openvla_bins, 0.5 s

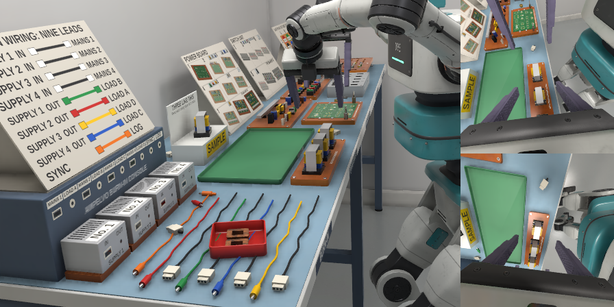R 269 -198 1525, 1 100 5, 95 1 -32, 100. L 227 -133 1402, 25 61 76, 95 1 -33, 100. Base. Camera 466, -8 -95 -29

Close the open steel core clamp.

done
